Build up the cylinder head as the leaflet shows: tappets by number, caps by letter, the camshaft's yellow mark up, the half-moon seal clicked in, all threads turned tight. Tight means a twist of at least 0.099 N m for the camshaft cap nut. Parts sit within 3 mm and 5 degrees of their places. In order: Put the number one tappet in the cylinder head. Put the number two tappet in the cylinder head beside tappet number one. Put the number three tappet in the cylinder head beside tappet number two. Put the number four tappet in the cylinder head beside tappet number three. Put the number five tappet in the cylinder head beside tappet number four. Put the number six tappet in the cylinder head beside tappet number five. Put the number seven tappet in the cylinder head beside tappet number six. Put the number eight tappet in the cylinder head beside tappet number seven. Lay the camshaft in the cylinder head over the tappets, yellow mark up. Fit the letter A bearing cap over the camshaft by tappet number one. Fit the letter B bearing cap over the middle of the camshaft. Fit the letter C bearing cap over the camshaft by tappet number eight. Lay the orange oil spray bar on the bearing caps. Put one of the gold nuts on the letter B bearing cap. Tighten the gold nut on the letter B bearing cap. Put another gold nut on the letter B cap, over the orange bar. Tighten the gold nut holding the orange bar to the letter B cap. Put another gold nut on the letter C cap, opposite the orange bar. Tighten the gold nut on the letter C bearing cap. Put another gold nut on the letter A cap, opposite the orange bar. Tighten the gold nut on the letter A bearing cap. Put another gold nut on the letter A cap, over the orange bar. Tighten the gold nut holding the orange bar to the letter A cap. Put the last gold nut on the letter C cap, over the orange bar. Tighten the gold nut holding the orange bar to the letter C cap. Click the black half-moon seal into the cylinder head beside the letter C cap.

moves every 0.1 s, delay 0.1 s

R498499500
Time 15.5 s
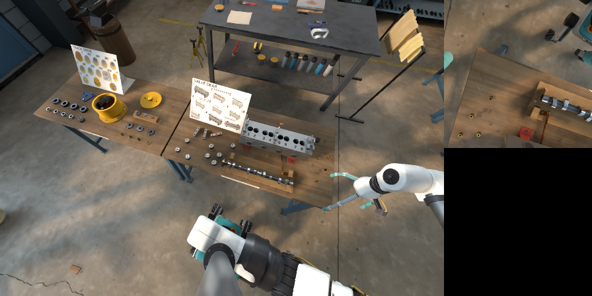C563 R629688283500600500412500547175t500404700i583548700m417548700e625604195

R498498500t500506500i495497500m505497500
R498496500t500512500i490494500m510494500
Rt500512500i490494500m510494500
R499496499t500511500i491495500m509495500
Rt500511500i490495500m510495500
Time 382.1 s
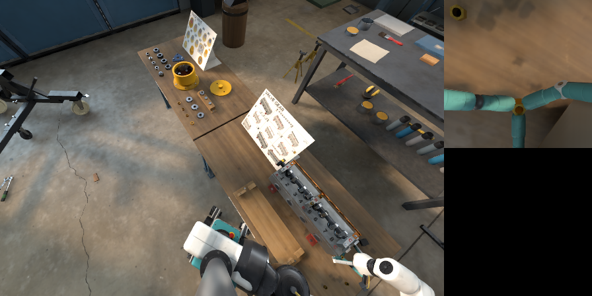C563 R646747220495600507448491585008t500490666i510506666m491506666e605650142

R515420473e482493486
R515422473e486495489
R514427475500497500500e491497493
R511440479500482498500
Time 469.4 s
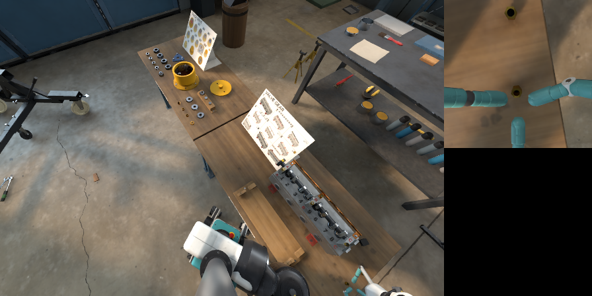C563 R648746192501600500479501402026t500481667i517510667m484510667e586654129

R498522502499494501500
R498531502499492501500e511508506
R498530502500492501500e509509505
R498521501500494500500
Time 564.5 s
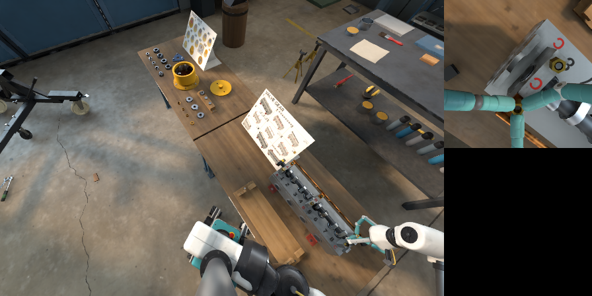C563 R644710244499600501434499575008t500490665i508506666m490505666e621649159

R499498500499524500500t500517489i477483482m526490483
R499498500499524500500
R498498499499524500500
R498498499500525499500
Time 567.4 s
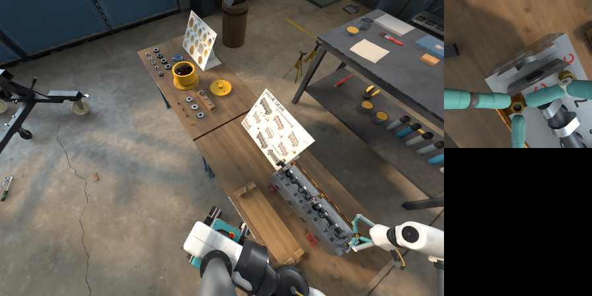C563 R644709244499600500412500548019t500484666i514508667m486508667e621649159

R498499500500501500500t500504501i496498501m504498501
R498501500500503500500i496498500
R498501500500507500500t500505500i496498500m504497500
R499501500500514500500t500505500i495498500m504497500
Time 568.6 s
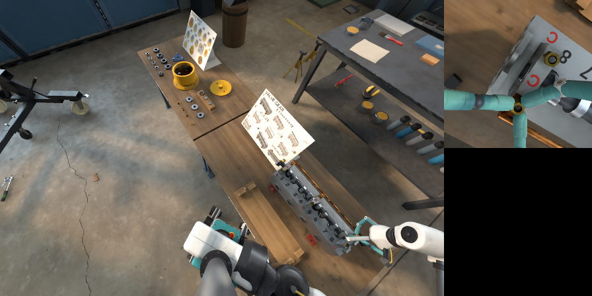C563 R644710244499600500446500584009t500490666i511504667m492508667e621649159

R498498499500513500500
R498498499500510499500m522482482
R498498499500497500500t500519487i473489481
hold
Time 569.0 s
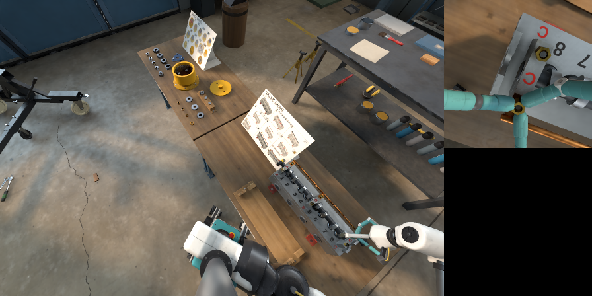C563 R644710244499600500459499591009t500490666i511504667m492508667e621649159

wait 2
Rt500519488i472489480m522482481
Rt500511494i483493490m513489491
Rt500501500i498499500m502499500
Rt500499500i500500501m500500501
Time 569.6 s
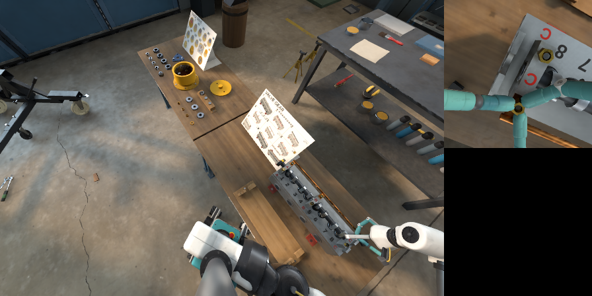C563 R644710244498600500453499588009t500490666i511505667m492507667e621649159

Rt500499499i501501500m499501500
R498499500t500498499i502501500m498501500
Rt500498499i503502499m497501499
Rt500493501i505504500m492502500
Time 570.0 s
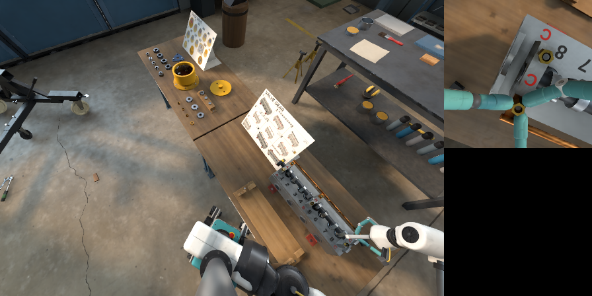C563 R644710244499600500453499588013t500487666i512505668m491509667e621649159

Rm491502500
Rm491502501
Rt500499501m493501501
R499493500
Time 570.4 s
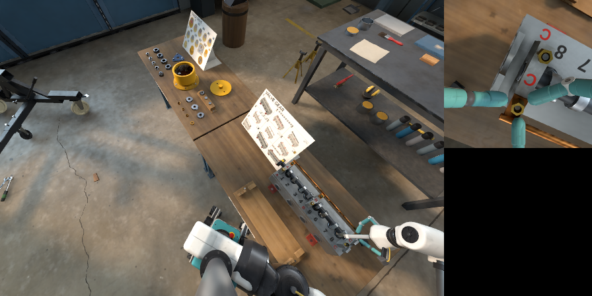C563 R644710244499600500453499588026t500481667i517509668m483510666e621649159

R499481500m497500502
R499468500m500500501
R499456499m503499500
R498458499m504499500
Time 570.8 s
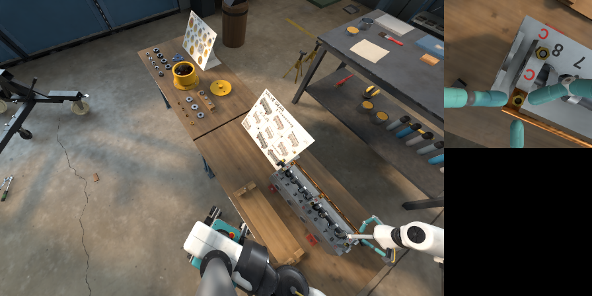C563 R644704244499600500453499588028t500481668i517509668m479510668e621649160

R498470499
hold
hold
hold
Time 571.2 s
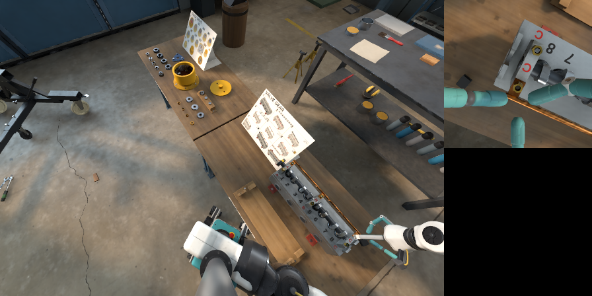C563 R644695244499600500453499588026t500481668i517509668m483510668e623649162

hold
Rt500506505i492496504m508496504
hold
Rt500506505i492496504m508496504
Rt500506505i493496504m507496504
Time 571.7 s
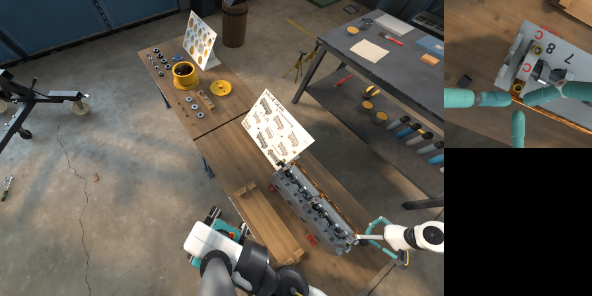C563 R644695244499600500453499588012t500486672i510506672m490506672e623649162

Rt500506505i496498505m504497505
Rt500506504i499499505m501499505
Rt500507504i503502506m497502506
Rt500507504i504503506m496503506
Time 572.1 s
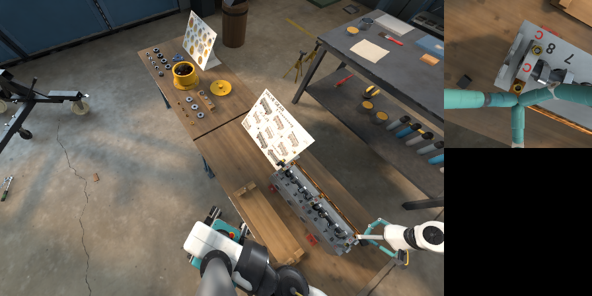C563 R644695244499600500453499588002t500493678i507504678m493504678e623649162

Rt500507504i505503506m495503506
Rt500507504i505503506m495503506
Rt500507503i505503505m495503505
Rt500507503i505503505m495503505
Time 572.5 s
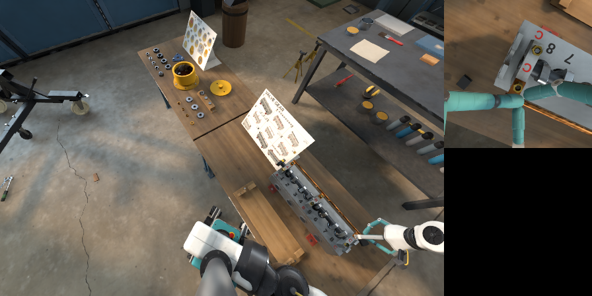C563 R644695244499600500453499588009t500502684i513508686m487508686e623649162

Rt500502504i505503505m495503505
Rt500498505i505503505m494503505
R504498496m497502503
R515497490t500496504i504502503m496502503
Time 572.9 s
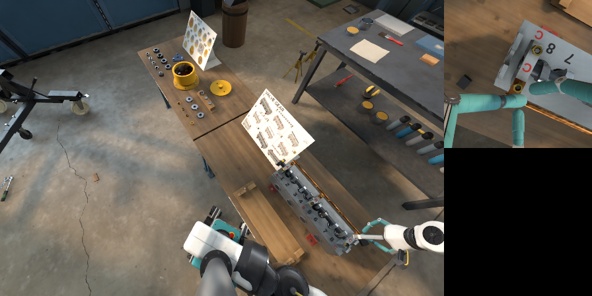C563 R644695244499600500453499588021t500505689i520512692m480512692e623649162

R530500480500497499500t500496504i504502503m496502503
R544506470501493499500t500496504i504502503e490502485
R552519464502489500500t500495504i504502503m496502503
R555534462502485500500t500495504i504502503m496502503
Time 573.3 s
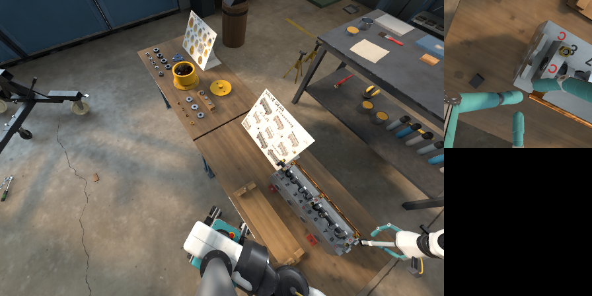C563 R655696237499600500450499586025t500499694i525514696m476514696e622649160

R555547462502481499500t500494503i504502502m496502502
R553556464503479498500t500495503i504502502m496502502
R550559465503478498500e495503493
R548561466503478498500i502501501e499504499
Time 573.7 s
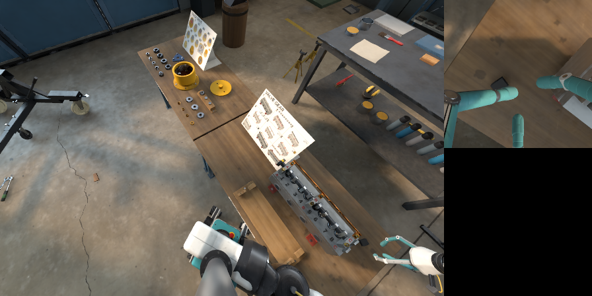C563 R672711225498600503433496574038t500492699i530517699m470517699e618649155

R547561467503478498500e504505505
R546561469503480498500e509508511
R539556473502484498500
R528550480502488498500
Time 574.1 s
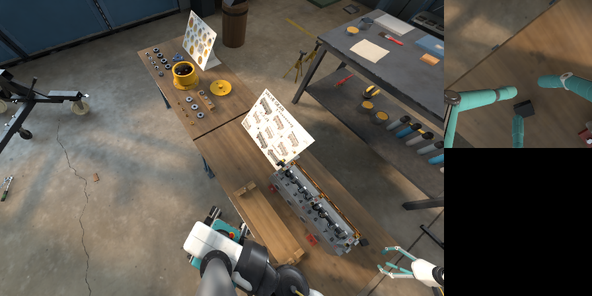C563 R688731215497600506417494556040t500492699i531518699m469517699e618650156

R516537488
R507521494501496498500
hold
hold
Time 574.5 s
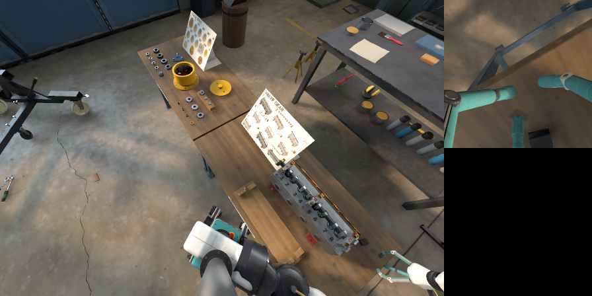C563 R694744211498600507413495549040t500492699i531518699m469517699e620652159

R498499500500500499500
hold
R497497502
R495490508500496500500
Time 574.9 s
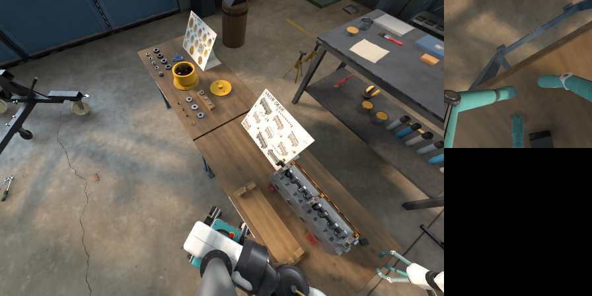C563 R694744211499600507413496549040t500492699i531518699m469517699e620652159

R492484516500489499500
R489484525499471498500
R487490530499454497500
R486495530499441496500
